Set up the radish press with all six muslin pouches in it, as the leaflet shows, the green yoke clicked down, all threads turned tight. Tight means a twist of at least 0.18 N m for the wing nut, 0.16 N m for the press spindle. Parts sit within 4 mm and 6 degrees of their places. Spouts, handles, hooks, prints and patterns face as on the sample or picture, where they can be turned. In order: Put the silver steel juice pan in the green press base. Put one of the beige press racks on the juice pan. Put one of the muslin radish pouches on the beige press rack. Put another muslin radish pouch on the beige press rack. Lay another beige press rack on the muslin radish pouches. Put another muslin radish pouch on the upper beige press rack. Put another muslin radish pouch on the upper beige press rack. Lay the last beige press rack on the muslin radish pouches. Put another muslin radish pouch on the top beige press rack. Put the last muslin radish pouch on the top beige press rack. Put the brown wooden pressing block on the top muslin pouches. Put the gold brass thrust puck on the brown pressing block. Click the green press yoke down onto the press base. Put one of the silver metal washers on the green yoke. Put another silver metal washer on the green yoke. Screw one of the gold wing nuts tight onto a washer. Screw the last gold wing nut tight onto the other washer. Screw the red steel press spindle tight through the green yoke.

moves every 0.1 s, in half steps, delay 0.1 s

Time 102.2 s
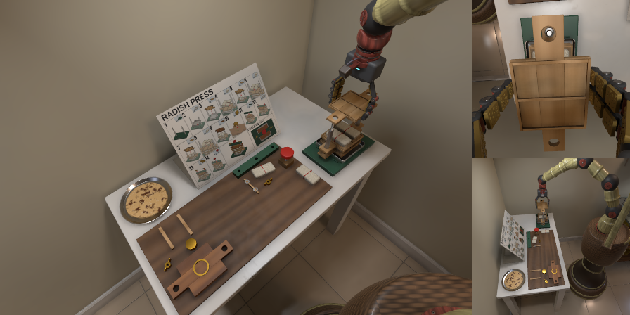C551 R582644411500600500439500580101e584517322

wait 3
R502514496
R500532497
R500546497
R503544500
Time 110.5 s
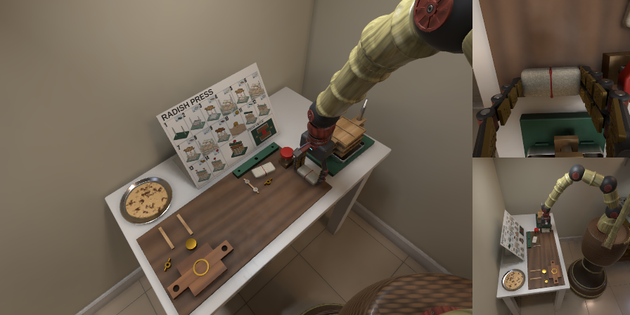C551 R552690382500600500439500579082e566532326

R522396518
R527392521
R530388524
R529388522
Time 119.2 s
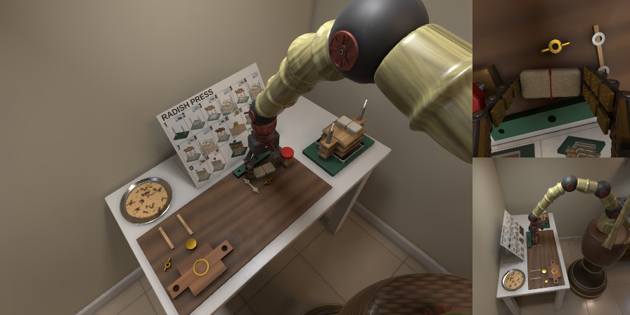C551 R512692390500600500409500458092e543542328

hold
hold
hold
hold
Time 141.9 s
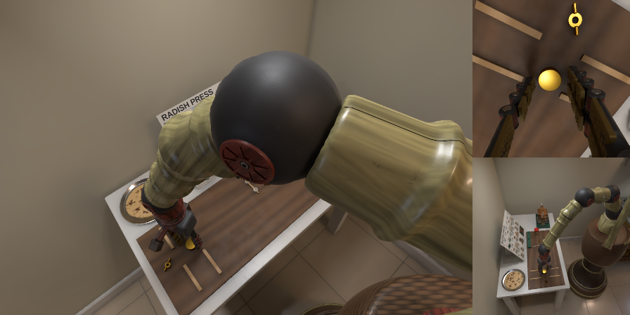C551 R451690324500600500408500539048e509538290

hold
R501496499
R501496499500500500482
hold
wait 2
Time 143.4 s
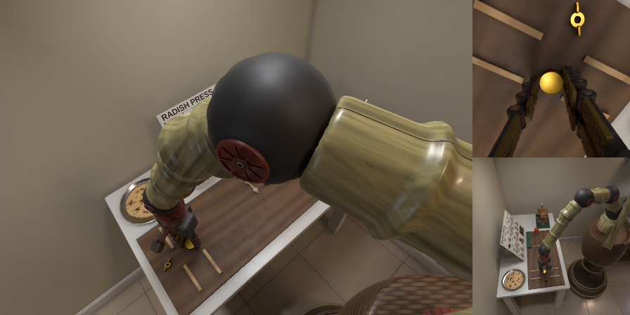C551 R452690324500600500408500539033e508538291

R557438535500504500500
R579442550499506501500
R591452557499508499500
R597460560500510497500
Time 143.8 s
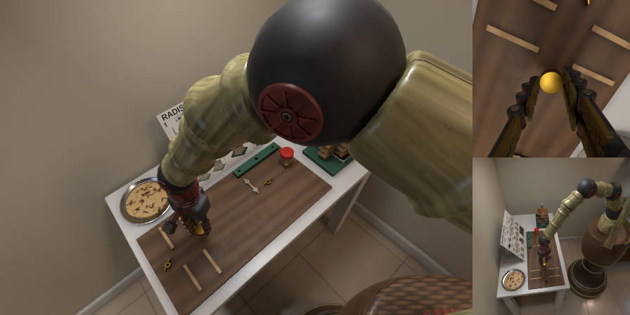C551 R463679332498600500409499542033e517528292

R594458560501510499500
R594456560501510499500
R595456562501510499500
R595458562500510497500
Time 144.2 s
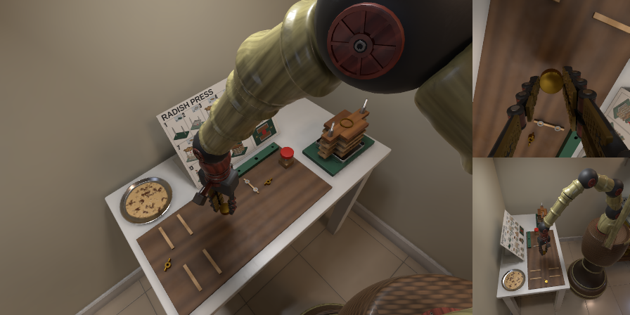C551 R482671344499600500412499548033e530521297

R595458562501512499500
R595458562501512499500
R595456562501512499500
R595456562500512497500
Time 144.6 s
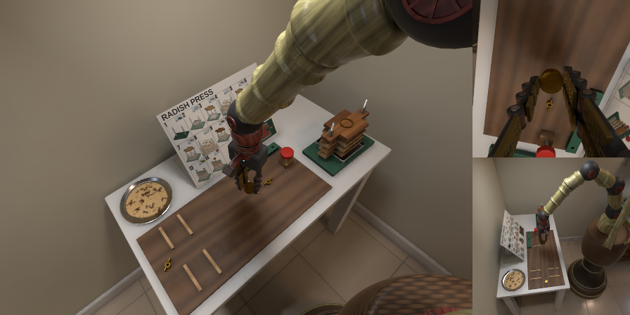C551 R502663357499600500416499555033e543515301

R595458562500512497500
R597458563501512499500
R597456563501512499500
R595456562501514499500
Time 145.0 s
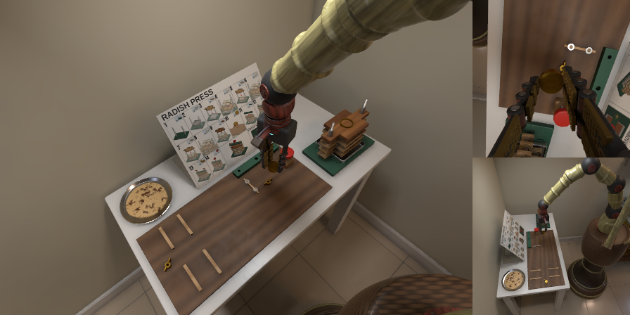C551 R521656370499600500421499562033e554511304

R595456562501514499500
R595458562501512499500
R597458563501512499500
R597458563500512497500
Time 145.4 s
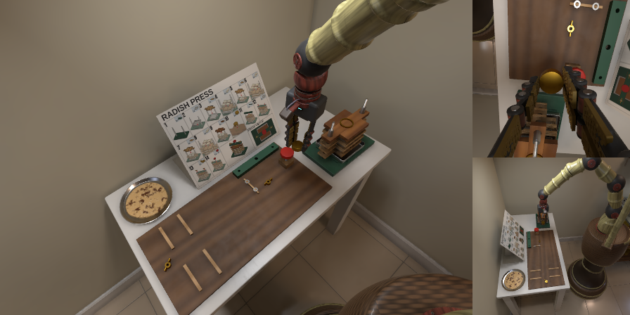C551 R540648383499600500427499569033e564509307

R597460563500512497500
R597468563501510499500
R598476565501510499500
R601488562500510500500
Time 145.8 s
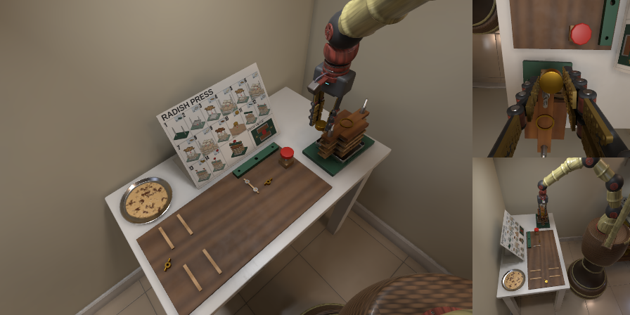C551 R560641396499600500433499574033e573509311

R599500563501508499500
R593520559501506499500
R580538551501506499500
R559546538501506499500
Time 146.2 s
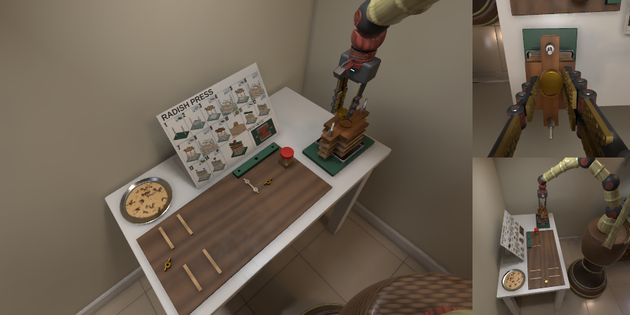C551 R579643409499600500437500578033e582514319

R540542526
R521530511
R508520503
R501508499
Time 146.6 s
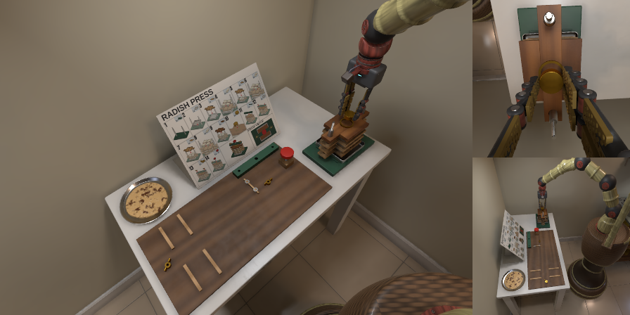C551 R586652414500600500439500579033e586521326

hold
hold
hold
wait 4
R503508497
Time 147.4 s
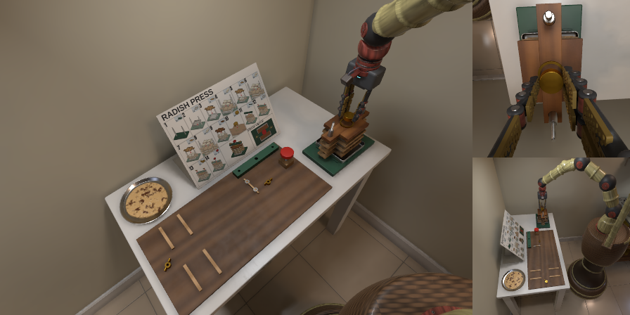C551 R586653414500600500439500579033e586522327

R503518497
R502522496
R501514499
R500512497
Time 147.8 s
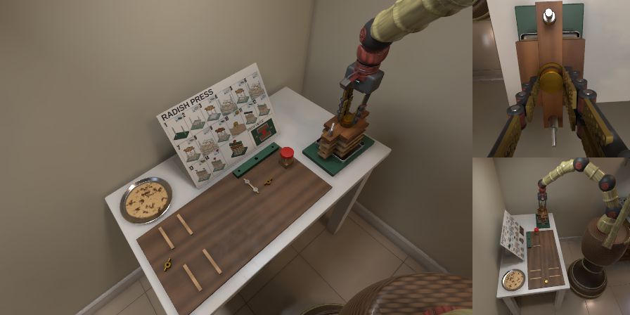C551 R586657414500600500439500579033e586524328

R501508499
R500504497
hold
hold
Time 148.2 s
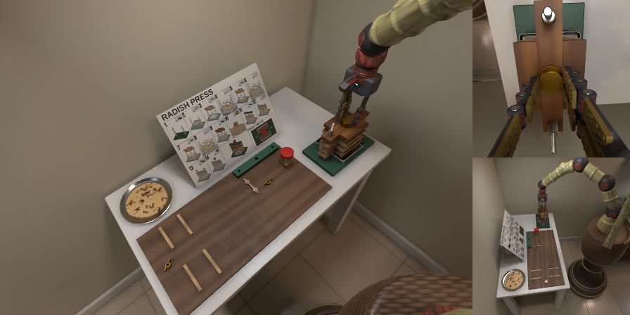C551 R586659414500600500439500579033e586525329

R503496497
R503496497500502500512
hold
hold
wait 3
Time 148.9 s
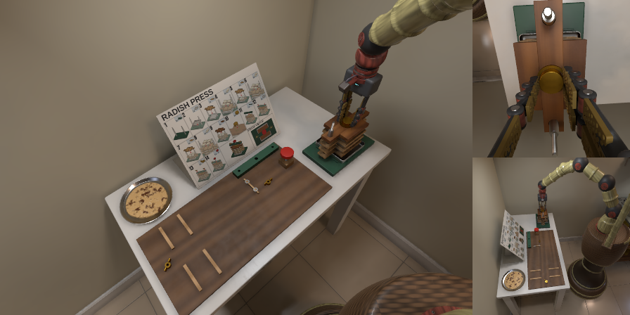C551 R586659414500600500440500580033e586525329

hold
hold
hold
hold
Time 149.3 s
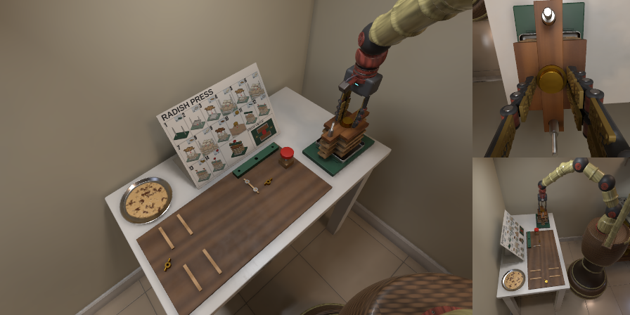C551 R586659414500600500440500580046e586525329

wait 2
R500480497
R494460497501500501503
R470436495
R445428488500498500500
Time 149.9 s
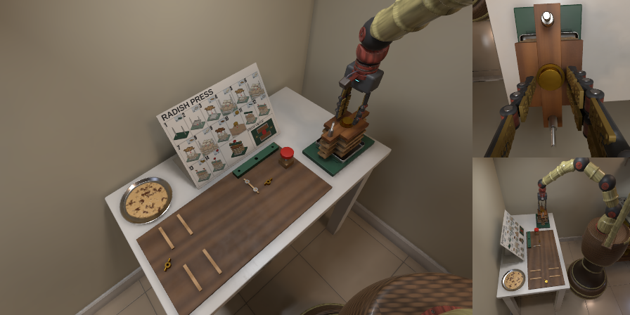C551 R585654414500600501440499580046e585523328

R420432484
R404450482500498500503
R395476480499500501500
R393500482499500501500
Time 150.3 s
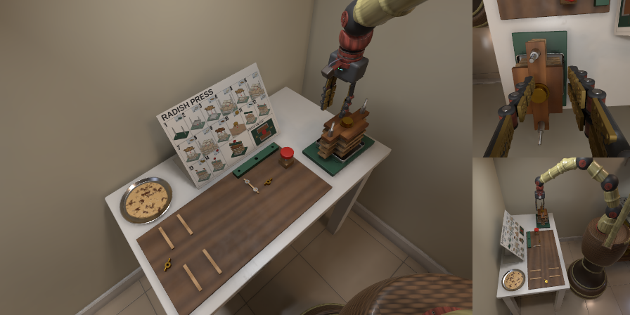C551 R568642411500600501439499579049e579516322

R397528483
R403548484
R407558482500498503500
R410562482
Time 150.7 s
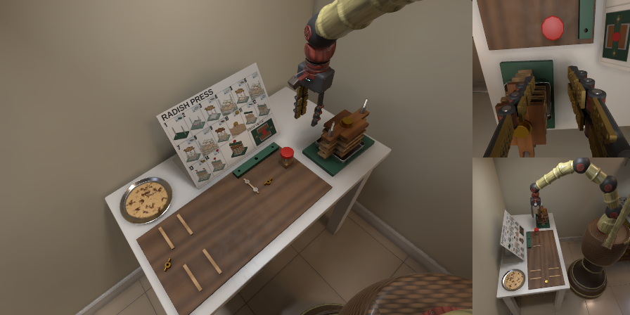C551 R547649408500600500439500579049e568519322

R410562482501498501500
R410564482
R409564484
R411562484
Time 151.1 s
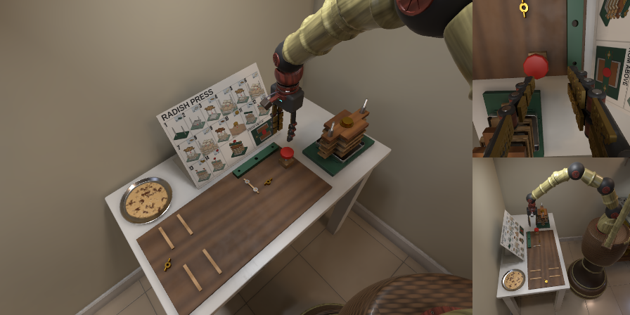C551 R528663405501600500438500578049e558527326

R414560484
R420554484500498503500
R434544488
R452532492
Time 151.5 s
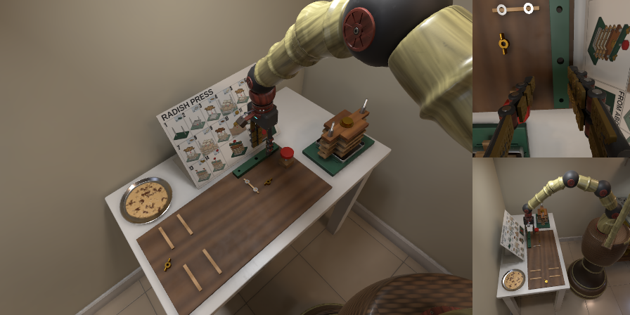C551 R510676402500600500437500578049e547536328

R470518495501500501500
R482508495
R493500495
R500498497
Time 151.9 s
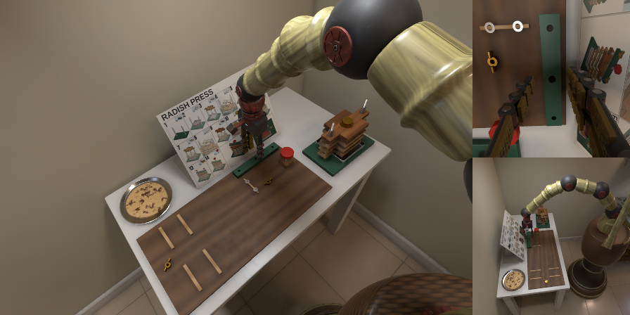C551 R504680401500600500437500578049e542541329

hold
hold
R503510497
R504524499
R504536499
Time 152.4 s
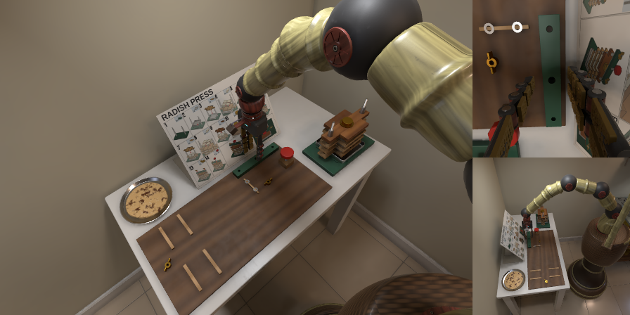C551 R504681401500600500437499578049e541542329

R501532501
R501530499
R501524499
R503518497
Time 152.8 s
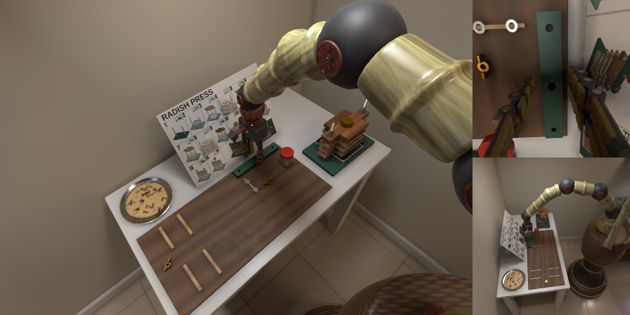C551 R504688401500600500437500578049e540547332

R503512497
R503504497
R501500499
hold
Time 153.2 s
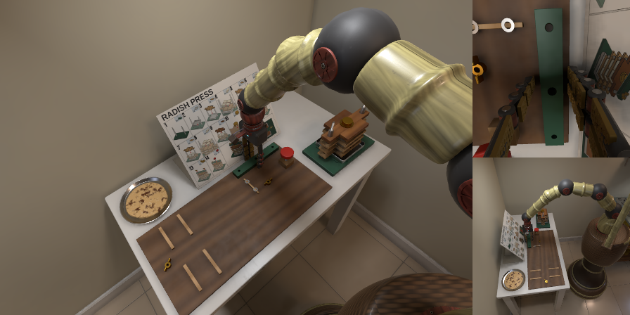C551 R504692401500600500437500578049e540549333

R501496499500500500460
R502496496500500500460
R502496496500500500460
hold
R501494499
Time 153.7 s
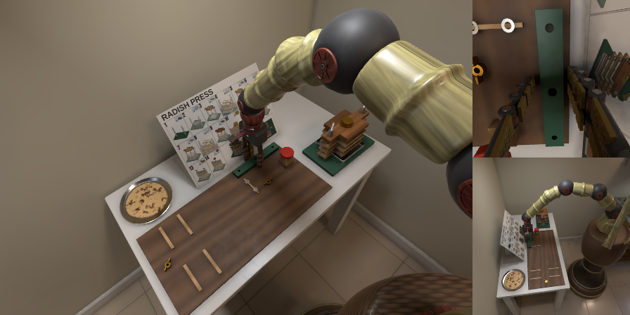C551 R504692401500600500437500578049e540549333

R501496499501500501460
R501496499501500501462
R503496497500500500500
hold
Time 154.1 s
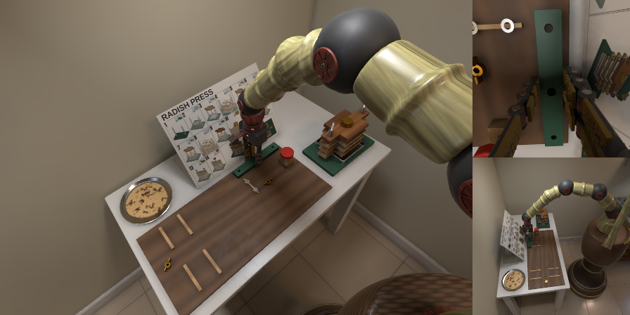C551 R504692401499600501437499578032e540549332

hold
hold
hold
hold
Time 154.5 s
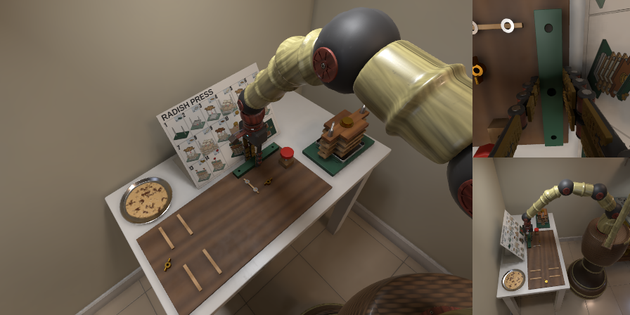C551 R504692401499600500437499578032e540549332

hold
R504480499
R507462499
R520432504
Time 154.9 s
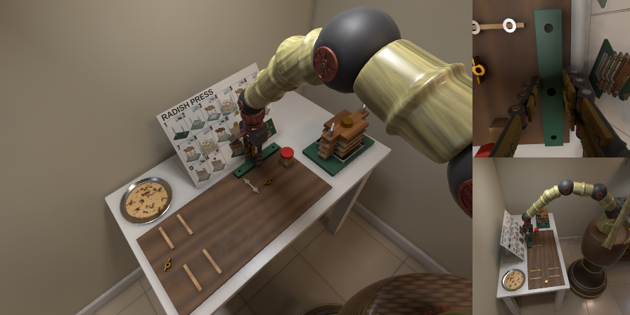C551 R505691401500600500437500578032e540549332

R537412504
R559398505
R575402507
R586410513501502499500
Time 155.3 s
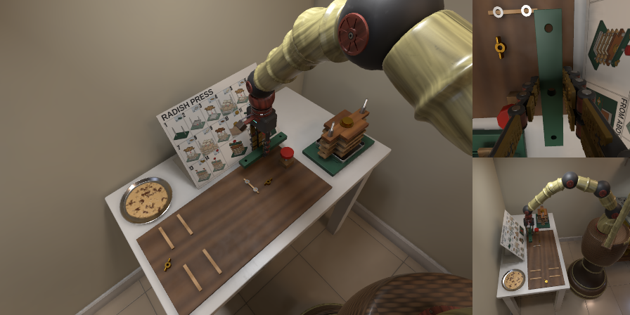C551 R513675402499600500437499578032e546538329

R590422512
R591424513
R594424511
R596424512500502500500
